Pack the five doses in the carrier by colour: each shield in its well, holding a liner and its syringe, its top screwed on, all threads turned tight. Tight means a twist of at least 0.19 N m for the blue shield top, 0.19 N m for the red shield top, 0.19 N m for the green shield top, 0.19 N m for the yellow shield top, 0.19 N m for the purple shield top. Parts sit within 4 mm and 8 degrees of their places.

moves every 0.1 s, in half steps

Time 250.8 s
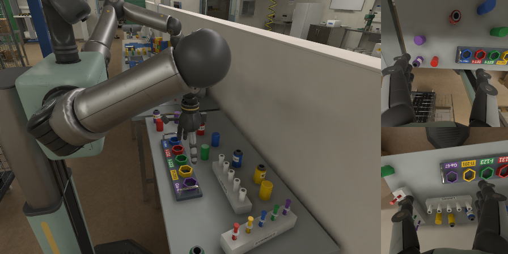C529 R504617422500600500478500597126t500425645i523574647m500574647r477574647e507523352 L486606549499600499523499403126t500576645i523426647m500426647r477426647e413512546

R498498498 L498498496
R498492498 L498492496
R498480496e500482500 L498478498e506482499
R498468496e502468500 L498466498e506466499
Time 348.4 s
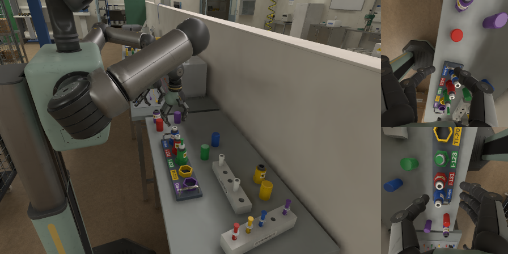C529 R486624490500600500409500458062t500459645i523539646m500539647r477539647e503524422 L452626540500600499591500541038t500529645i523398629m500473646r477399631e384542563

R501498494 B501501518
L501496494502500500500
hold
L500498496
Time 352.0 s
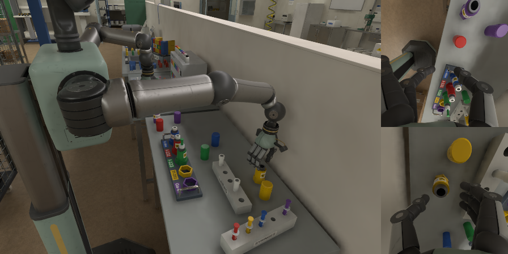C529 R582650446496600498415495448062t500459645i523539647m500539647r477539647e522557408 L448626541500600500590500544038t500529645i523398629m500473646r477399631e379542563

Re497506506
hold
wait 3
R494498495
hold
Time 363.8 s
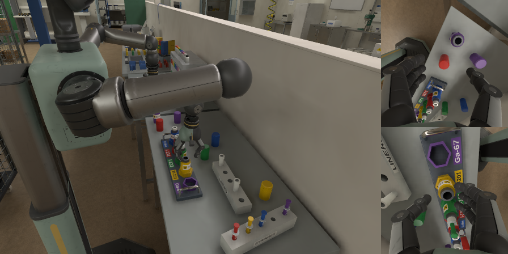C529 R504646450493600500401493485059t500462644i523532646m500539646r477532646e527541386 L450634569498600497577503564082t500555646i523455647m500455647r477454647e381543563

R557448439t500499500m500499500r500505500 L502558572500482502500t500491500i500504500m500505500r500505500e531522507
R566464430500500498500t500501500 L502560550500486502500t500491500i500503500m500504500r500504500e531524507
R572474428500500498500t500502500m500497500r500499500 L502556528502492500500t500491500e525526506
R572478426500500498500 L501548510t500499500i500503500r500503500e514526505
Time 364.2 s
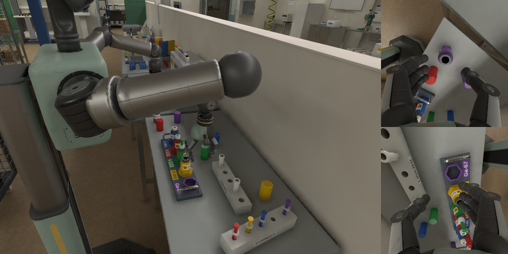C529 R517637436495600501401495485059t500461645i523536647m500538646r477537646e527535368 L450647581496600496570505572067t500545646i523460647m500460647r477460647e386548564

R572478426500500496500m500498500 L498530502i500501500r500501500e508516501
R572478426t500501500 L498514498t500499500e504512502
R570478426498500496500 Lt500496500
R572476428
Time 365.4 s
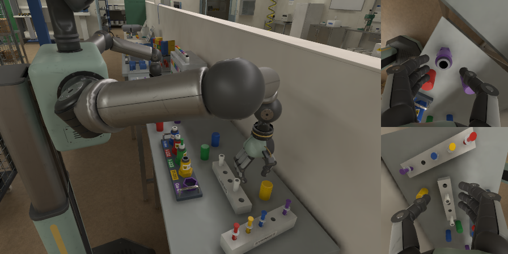C529 R557625396499600501401499485057t500462645i523536647m500536646r477536646e519531337 L450652582497600497570504572061t500540645i523461646m500461646r477462646e386552565

R502494498500500498500
hold
hold
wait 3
R496500498
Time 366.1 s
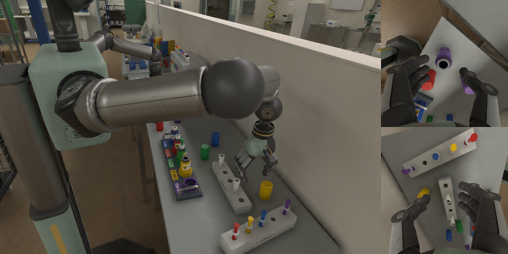C529 R558624396500600501401500485057t500462645i523536647m500536646r477536646e519531337 L450652582497600497570504572061t500540645i523461646m500461646r477461646e386551565

hold
hold
hold
L498508496t500497500i500503500m500503500r500503500
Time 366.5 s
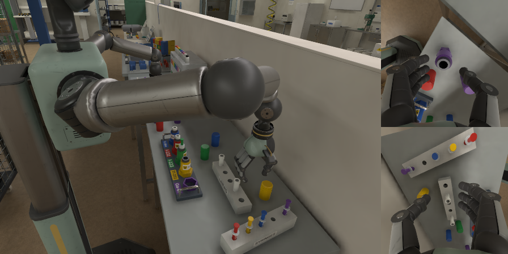C529 R557624396500600501401500485057t500462645i523536647m500536646r477536646e519531337 L450652582497600497570504572061t500540645i523461646m500461646r477462646e386551565

L496522494i500502500m500502500r500502500
L496534494t500499500i500501500m500501500r500501500
L498542496t500497500i500503500m500503500r500503500
L498544498i500501500m500501500r500501500
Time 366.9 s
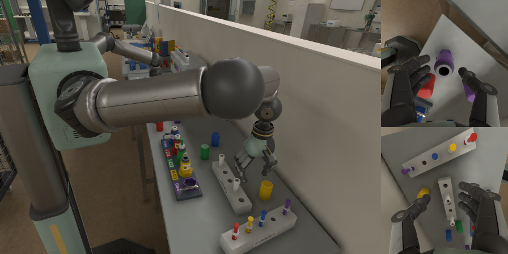C529 R557624396500600501401500485057t500462645i523536647m500536646r477536646e519531337 L450660581497600497570504572056t500538645i523464646m500464646r477464646e388553565

L498538498t500494499i500503500m500503500r500503500
L498524498t500498500e510516501
L498510498t500497500e506512499
R498498498 L498502498500498500500t500493499i500504500m500504500r500504500e506508499
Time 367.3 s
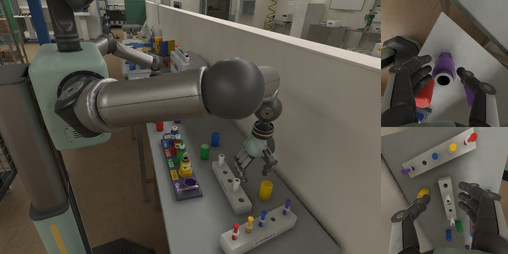C529 R557624396500600501401500485057t500462645i523536647m500536646r477536646e519531337 L450665581497600497570505572051t500535645i523466647m500466647r477466646e389556565

Lt500499500i500501500m500501500r500501500
Lt500501500i500501500m500501500r500501500
hold
Lt500498500i500502500m500502500r500502500
L500498498t500495500i500505500m500505500r500505500
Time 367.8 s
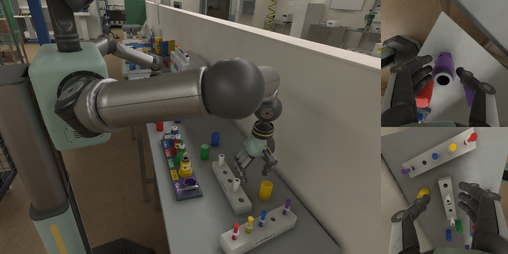C529 R557624397500600501401500485057t500462645i523536647m500536646r477536646e519531337 L450665581497600497569505572048t500533645i523468647m500468647r477468646e389557565

hold
L500500498t500495500i500505500m500505500r500505500
Lt500498500i500505500m500499500r500505500
Lt500501500i500505500r500505500
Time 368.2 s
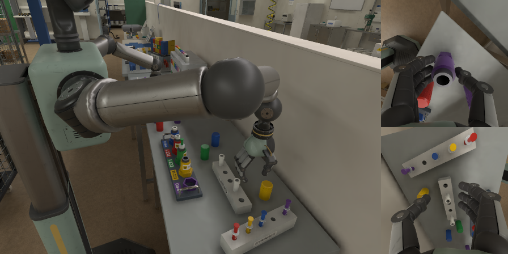C529 R557624397500600501401500485057t500462645i523536647m500536646r477536646e519531337 L450665581497600497569505572041t500529645i523474647m500470647r477474646e390557565

Li500505500r500505500
Li500505500m500501500r500505500
Li500505500m500501500r500505500
Li500505500r500505500
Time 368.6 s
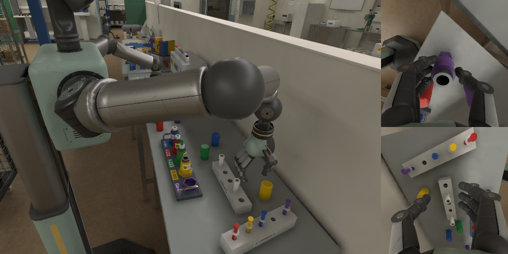C529 R557624397500600501401500485057t500462645i523536647m500536646r477536646e519531337 L450665581497600497569505572043t500530645i523479647m500469647r477479646e390557565

Li500505500r500505500
Li500499500r500505500
Li500499500r500505500
Lt500494499i500504499m500503499r500502499
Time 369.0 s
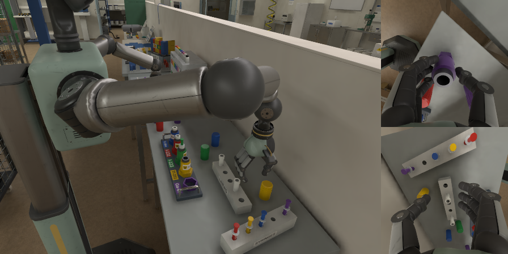C529 R557624397500600501401500485057t500462645i523536647m500536646r477536646e519531337 L450665581497600497569505572043t500530645i523480647m500470647r477484647e390557565

Lt500484496i500510497m500509498r500507497
hold
Lt500484495i500511497m500509498r500507497
Lt500481494i500512496m500511498r500507498
Lt500480492i500513495m500512497r500507497
Lt500478492i500514495m500513497r500508497
hold
L498494496r500507498
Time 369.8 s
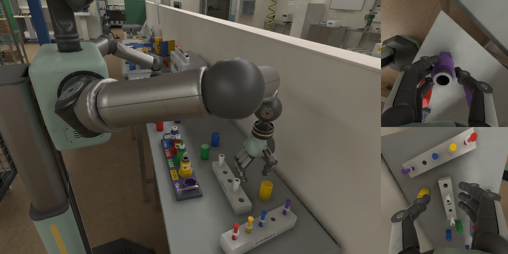C529 R557624397500600501401500485057t500462645i523536647m500536646r477536646e519531337 L450665581497600497569505572038t500527644i523482647m500471646r477488645e390557565

L496482496t500476490i500516494m500515496r500508497
L498464498t500473489i500518494m500517496r500509497
L502440498t500470487i500520493m500519495r500511496
L501420494i500520492
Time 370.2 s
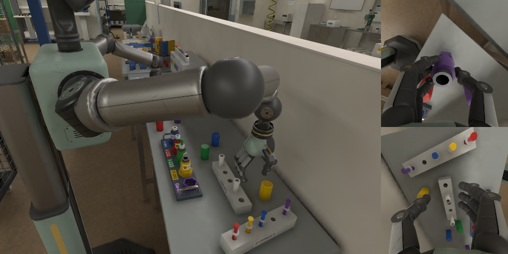C529 R557624397500600501401500485057t500462645i523536647m500536646r477536646e519531337 L450660581497600497569505572037t500526644i523482647m500471647r477489645e387555565

L503414488500502500500r500510496
L506420477r500509497
L513428461500504500500
L521436442500506500500
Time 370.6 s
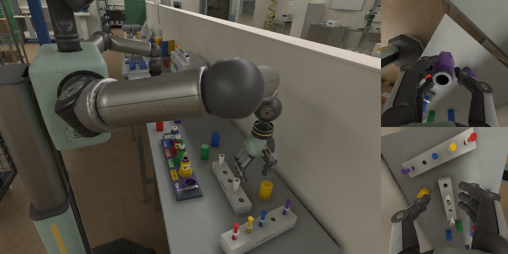C529 R557624397500600501401500485057t500462645i523536647m500536646r477536646e519531337 L451645578497600497570504571037t500526644i523482647m500472647r477490645e384552565

L531450419500508500500e526478500
L536466403500510500500e542472498
L539474394500510500500e546470500
L537476395500510500500e556470497
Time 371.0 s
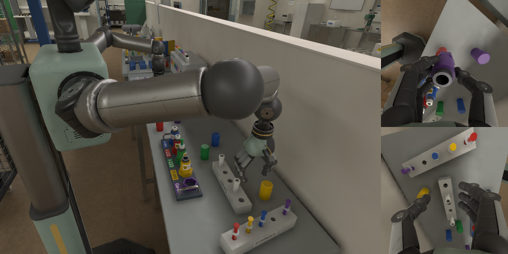C529 R557624397500600501401500485057t500462645i523536647m500536646r477536646e519531337 L459637558497600497575504566037t500526644i523482647m500472647r477490646e390547564

L537478395500510500500e568464492
L537478396500510500500e569460490
L537476396500510500500e577462485
L539478394498512500500e583468481
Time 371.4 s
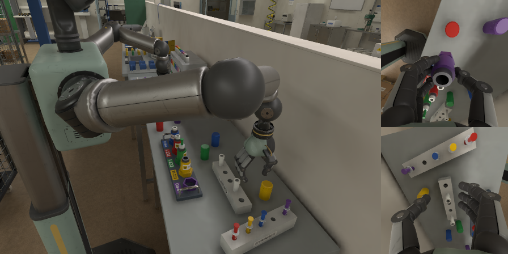C529 R557624397500600501401500485057t500462645i523536647m500536646r477536646e519531337 L467633536497600498580504560037t500526644i523482647m500472647r477490646e404539563

L539478394498512500500e584470477
L537478396500510500500e588458467
L537476396500510498500e591456456
L537476396500510500500i500521491r500508496e588466454
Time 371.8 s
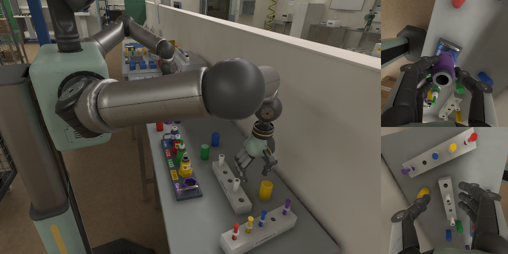C529 R557624397500600501401500485057t500462645i523536647m500536646r477536646e519531337 L476630513496600498585504553037t500526644i523482647m500472647r477490646e423531556

L538476398498510500500e588476448
L538478398498510500500e586480445
L538478398500510498500e583482439
L537478396500510498500m500519494r500507497e581484431
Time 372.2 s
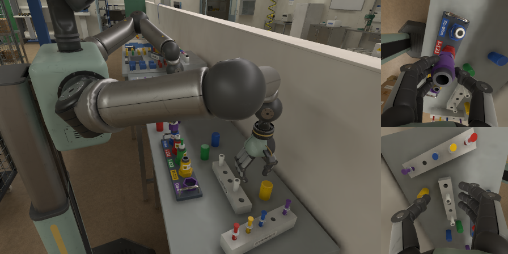C529 R558624396500600501401500485057t500462645i523536647m500536646r477536646e519531337 L485627491496600499588504547037t500526644i523482647m500472647r477489645e442527544

L538478398500510500500e574486430
L538478398498512500500e570488424
L536478401498512500500e562490423
L536478401500510498500e559492417
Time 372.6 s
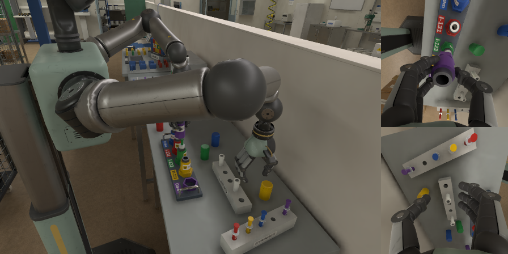C529 R558624396500600501401500485057t500462645i523536647m500536646r477536646e519531337 L493623469496600498592505539037t500526644i523482647m500472647r477489645e457524528

L536476399500510498500e555492411
L538478398500510498500e548492408
L536482401500510500500e542496404
L534486405500510500500e536500407
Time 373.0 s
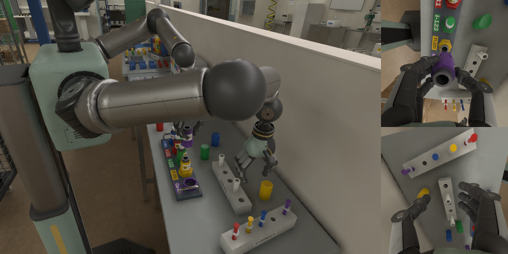C529 R558625396500600501401500485057t500462645i523536647m500536646r477536646e519531337 L502620447496600499595504532037t500526644i523482647m500472647r477489645e468523508

L530502421498508498500e530510421
L521524442498506498500e525520440
L511542465500504500500r500506498e522530456
L505550484500502500500e520534470
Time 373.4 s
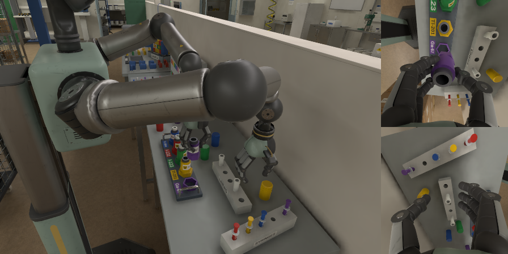C529 R558624396500600501401500485057t500462645i523536647m500536646r477536646e519531337 L507626432495600499596505528037t500526644i523482647m500472647r477489645e473527494

L501556494500502498500e515536487
L498556498e516548495
L496556502e516552495
L496554502e512542495
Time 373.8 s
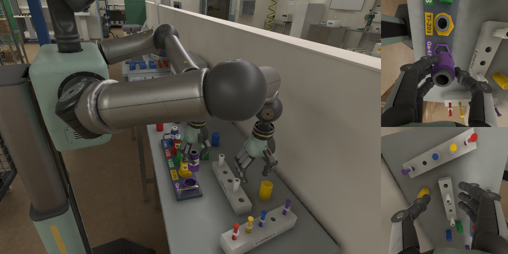C529 R558624396500600501401500485057t500462645i523536647m500536646r477536646e519531337 L508639431496600499596504527037t500526644i523482647m500471647r477489646e477536492

L498550502e509536491
L496542500e507530491
L496526500e505522492
L496508502e502508498
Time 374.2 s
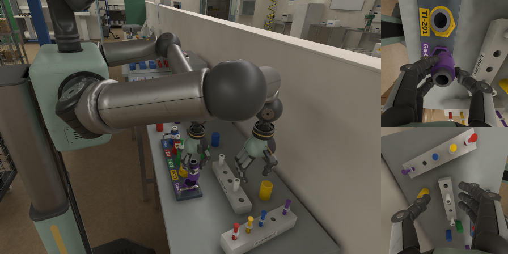C529 R558624396500600501401500485057t500462645i523536647m500536646r477536646e519531337 L508650431496600499596504527037t500526644i523482647m500471647r477489646e478543491

L498498502e500498498
L496494502
L496492500
hold
hold
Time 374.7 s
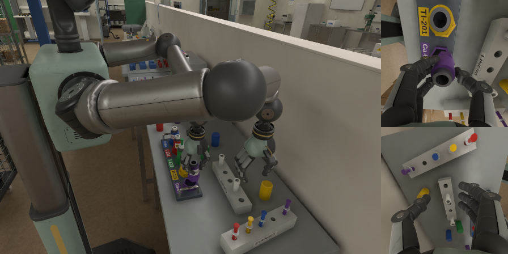C529 R558624396500600501401500485057t500462645i523536647m500536646r477536646e519531337 L508650431496600499596504527037t500526644i523482647m500471647r477489646e478543491

hold
L496492504i500522490m500520494r500506498
L494492504
hold
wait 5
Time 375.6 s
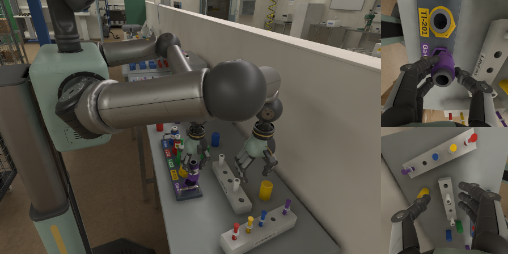C529 R558624396500600501401500485057t500462645i523536647m500536646r477536646e519531337 L507650432496600499596504527037t500526644i523482647m500471647r477489646e478543491

L490500499498498502500
L484506495
L482510496496498502500
L486512495496498502500
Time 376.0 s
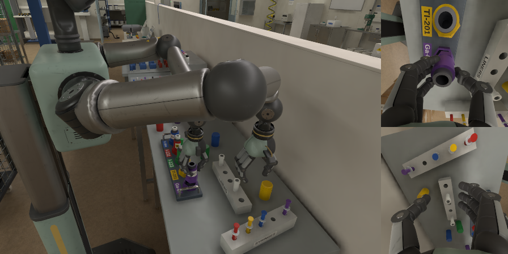C529 R558624396500600501401500485057t500462645i523536647m500536646r477536646e519531337 L505652431495600497596506528037t500526644i523482647m500471647r477489646e479545492

L490514499
L496510498
L498506500
L498504500r500505499
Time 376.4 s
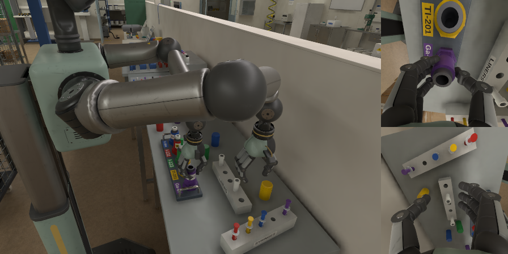C529 R558624396500600501401500485057t500462645i523536647m500536646r477536646e519531337 L504656430494600497596507528037t500526644i523482647m500471647r477489646e479548492

hold
hold
L496492502
hold
hold
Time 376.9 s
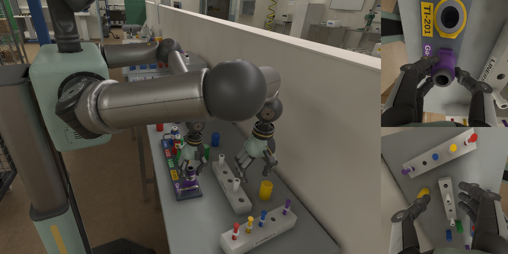C529 R558624396500600501401500485057t500462645i523536647m500536646r477536646e519531337 L504657430494600496596507528037t500526644i523482647m500471647r477489646e479548492

L496500500
L496506500
L496508500
L498506502
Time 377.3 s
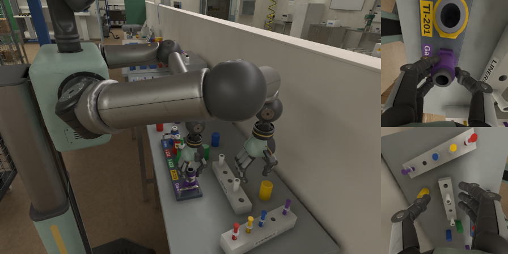C529 R558624396500600501401500485057t500462645i523536647m500536646r477536646e519531337 L504659430494600496596507528037t500526644i523482647m500471647r477489646e479550491

L496502502
hold
hold
hold
Rt500499501i500503501m500502501r500503501
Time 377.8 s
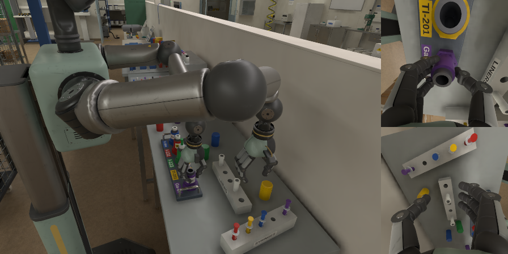C529 R558624396500600501401500485057t500462645i523536647m500536646r477536646e519531337 L504660430494600496596507528037t500526644i523482647m500471647r477489646e479550491

Rt500489503i500515501m500511502r500517502
Rt500479504i500544496m500524503r500538499
Rt500469501i500552489m500531500r500553488
Rt500473497i500541487m500526497r500542485
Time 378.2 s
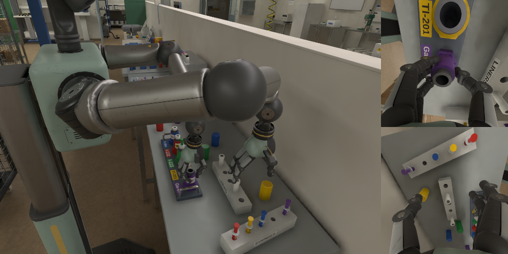C529 R558624396500600501401500485108t500438649i523583642m500564649r477582643e519531337 L504660430494600496596507528037t500526644i523482647m500471647r477489646e479550491

Rt500482496i500521489m500515497r500528484
Rt500490497i500513491r500514490
Ri500509493r500508494
hold
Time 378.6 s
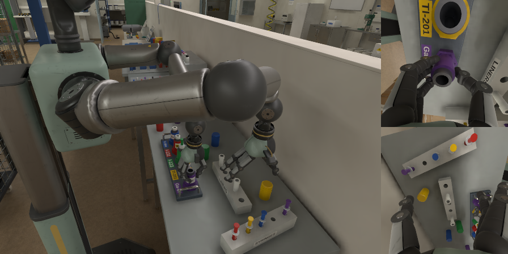C529 R558624396500600501401500485126t500425645i523601630m500574647r477602630e519531337 L504660430494600496596507528037t500526644i523482647m500471647r477489646e479550491

L498500500t500485495i500512495m500510497r500503499
Lt500501500i500501500m500501500r500501500
Ri500501499 L496500500i500499500m500499500r500499500
hold
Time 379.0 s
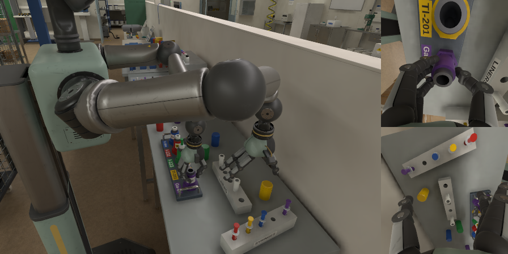C529 R557624396500600501401500485126t500424645i523601630m500574647r477603629e519531337 L504660430494600496596507528041t500529645i523480647m500470647r477489646e479550491

L498492500t500499500i500499500m500499500r500498500
L496476500t500501500m500499500r500497500
R496490502t500504500m500496500 L496452502t500504500i500496499m500495500r500493500
R494474504t500507500m500493500 L496430504t500509500i500489499m500492500r500485500
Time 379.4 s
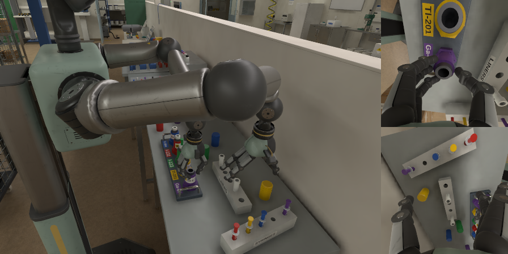C529 R558623396500600501401500485126t500426645i523601631m500571647r477603629e519531337 L505653430494600496596507528046t500531645i523477647m500467647r477484646e479547492

R493470513498498500500t500510500m500491500 L497418512t500512500i500483499m500490500r500477500
R490482525498496502500t500510500m500490500 L497418530t500508500i500488500m500493500
R489506541498494502500t500509500m500490500 L499430558t500504500i500494500m500497500r500490500e478448546
R485532557498494504500t500508500m500489500 L503450586502500500500t500500501i500499500m500501500
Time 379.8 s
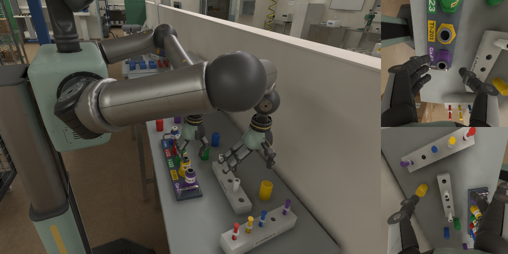C529 R556622403498600500402498482103t500438646i523601631m500559647r477603629e520529342 L505638439495600497596506528062t500539645i523464647m500460647r477464646e475536500

R482554570500492504500t500506499m500489499 L505468602502500498500t500498500
R480566576500490504500t500506499m500489499 L503482610m500503500
R480568568500490504500t500507500m500489500 L501488612m500503500
R484566551500492504500t500508500m500489501e519532561 L501490610m500503500
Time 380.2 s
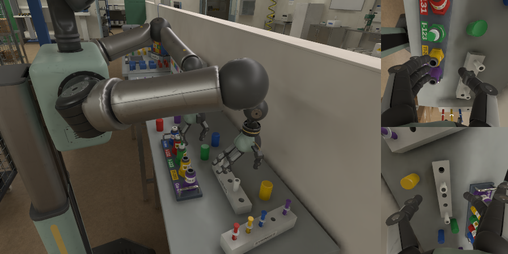C529 R553637418495600499403494476082t500445645i523601631m500545646r477603629e526535356 L506634463495600497596505528058t500538645i523464647m500463647r477464647e467531516

R489562533t500508500m500489501e514530547 L503488610502500498500
R493554517500498500500t500509500m500489500 L503488608
R494538504t500509500m500489500 L503490608502500498500
R496520500t500509500m500495500 L503490610e458488546
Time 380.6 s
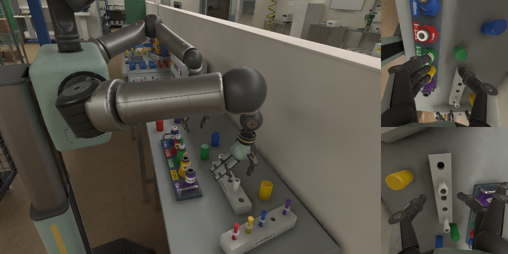C529 R552647421494600498404494474060t500454645i523601631m500532647r477603629e528541362 L508632487497600498596504528056t500538645i523464647m500464647r477464647e457529530

R498508500t500509500m500495500 L503488610502500498500
Rt500509500 L503488612
Rt500510500 L503490612
Rt500503499m500494498 L503490610502500498500
